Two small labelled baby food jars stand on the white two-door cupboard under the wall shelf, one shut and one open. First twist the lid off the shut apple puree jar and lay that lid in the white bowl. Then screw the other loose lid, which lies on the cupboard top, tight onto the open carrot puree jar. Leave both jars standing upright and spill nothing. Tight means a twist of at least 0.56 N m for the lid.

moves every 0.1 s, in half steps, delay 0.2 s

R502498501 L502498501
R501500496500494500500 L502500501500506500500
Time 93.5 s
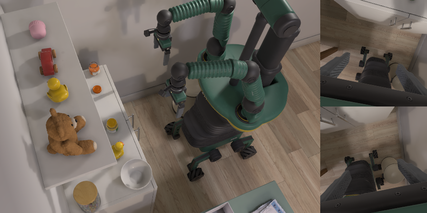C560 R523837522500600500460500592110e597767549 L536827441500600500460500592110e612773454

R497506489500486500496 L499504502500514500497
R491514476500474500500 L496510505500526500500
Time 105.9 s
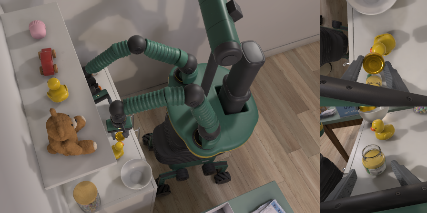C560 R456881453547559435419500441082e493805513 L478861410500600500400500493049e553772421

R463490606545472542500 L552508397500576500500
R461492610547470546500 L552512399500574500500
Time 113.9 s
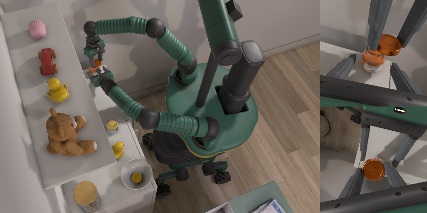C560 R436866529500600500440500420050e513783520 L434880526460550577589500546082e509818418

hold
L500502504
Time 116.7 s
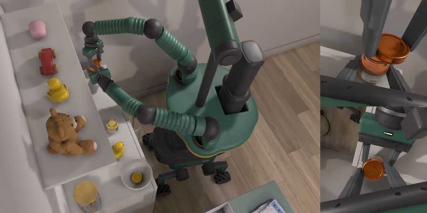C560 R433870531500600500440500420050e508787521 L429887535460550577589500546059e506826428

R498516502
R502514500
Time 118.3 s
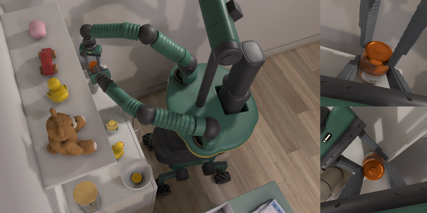C560 R430876533500600500404500528050e505790515 L429887535460550577589500546059e506827428

R498504498500614500500
R498504500500616500500
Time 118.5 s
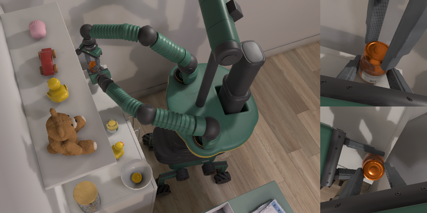C560 R431876533500600500423500564050e504791512 L429887535460550577589500546059e506827428

R498504500502616502500
R498504500502614502500
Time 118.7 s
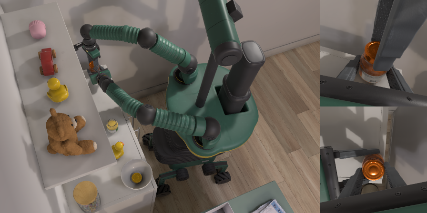C560 R431876533501600500455501590050e503792510 L429887535460550577589500546059e506827428

R498504500502614502500
R498504502500614502500e489516475
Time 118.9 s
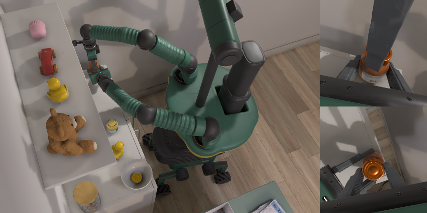C560 R431876533501600500496500600050e503793508 L429887535460550577589500546059e506827428

R498504502500614502500
R498504502502616500500
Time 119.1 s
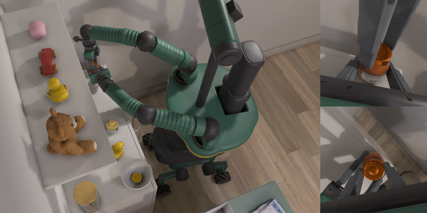C560 R431876532501600500536500593050e503794506 L429887535460550577589500546059e506827428

R498504502502616500500 L502496498502500500500
R500504502502614500500
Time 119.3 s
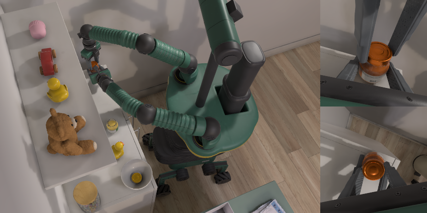C560 R430876532500600499570500571050e502795503 L429887535460551577589500546059e506827428

R500504502502614502500
R500504502502612502500
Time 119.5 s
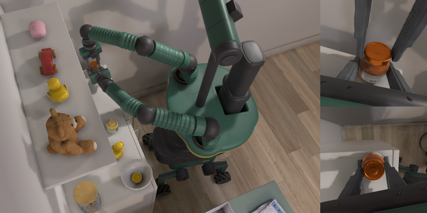C560 R430876532501600499593500537050e501797502 L429887535460550577589500546059e506827428

R500504502502598500500e488522480
R500502502500582500500
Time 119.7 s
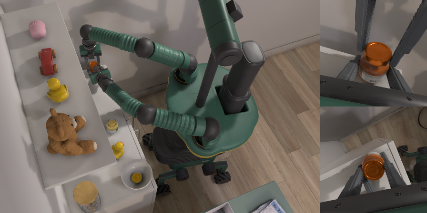C560 R430876532500600499600500497050e501798500 L429887535460550577589500546059e506827428

R502502502500564500500
R502502502502552500500
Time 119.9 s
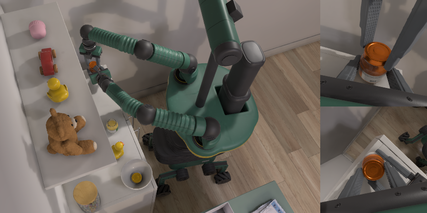C560 R430876532500600500594500465050e500799498 L429887535461550577589500545059e506827428

R502502502502544500500 L502496496
R500502500502534502500
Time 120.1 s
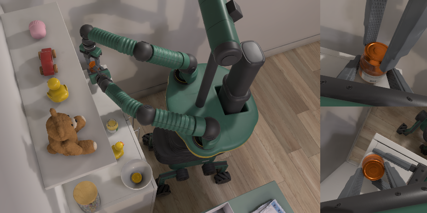C560 R430876533500600499585499448050e500800498 L429887536462550578590500544059e506828428

R500502498500522502500
hold
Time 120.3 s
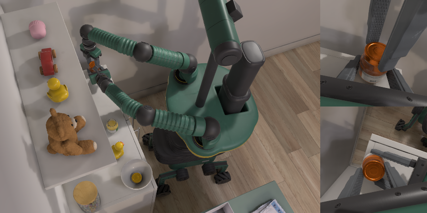C560 R430876533501600500578499437050e500800497 L429887536462550578590500544059e506828428

hold
R500502500500506500521 L502496496500494500521
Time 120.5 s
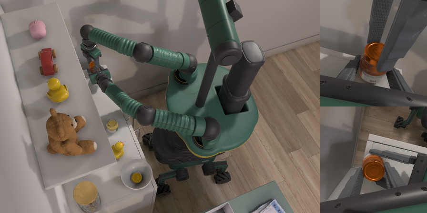C560 R430877533500600500575500434049e500800497 L429887536462550578590500544059e506828428

hold
hold
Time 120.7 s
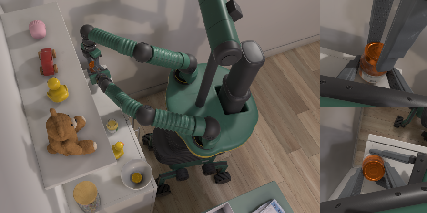C560 R430877533500600500575500434049e500800497 L429887536462550578590500544059e506828428

hold
R502492498
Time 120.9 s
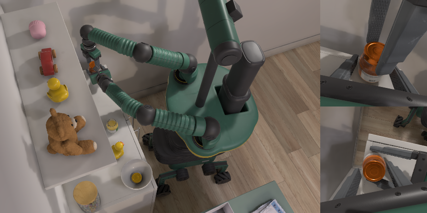C560 R430877533500600500574499433070e499801497 L429887535461550577589500546080e506827428

R504482498 L505490491
R506470499 L510484481
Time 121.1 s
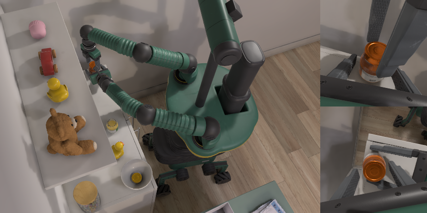C560 R430877533500600500573500432070e499801497 L429887535460550577589500546080e506826428

R517450496 L518472464
R529432495 L528462453
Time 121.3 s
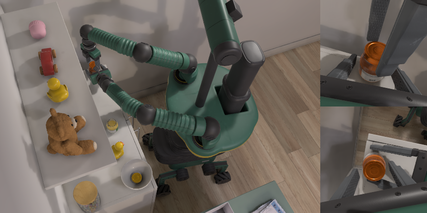C560 R430875533500600499573500432070e500800497 L430886534460550577589500546080e506824426

R537424494e529470491 L533452443
R539428493 L533448441
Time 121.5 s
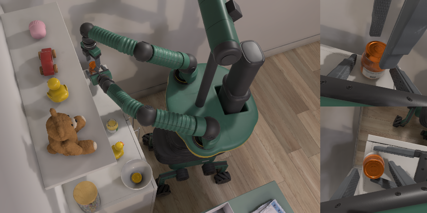C560 R432870533500600500573500432070e503796497 L432884530460550577588500547080e508820420

R531444494 L526452451
R523464497 L518464464
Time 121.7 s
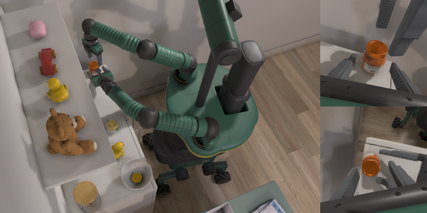C560 R436862532500600500573500432070e507793496 L435879524459550576588500547080e510814414

R514482500 L512478483
hold
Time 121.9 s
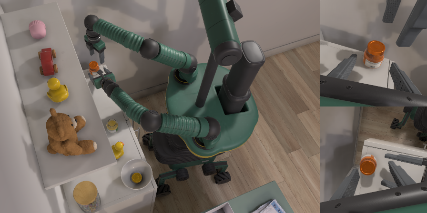C560 R439857532500600500573500432070e509790496 L437874519459550577588500547080e512811410

hold
hold
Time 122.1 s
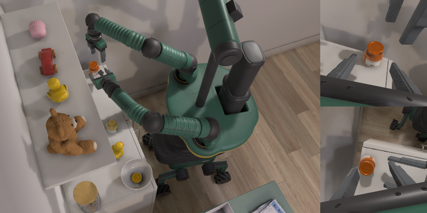C560 R440856532500600500573500432070e509790496 L438873518460550577589500547080e513810410

hold
R502496498 L502496498
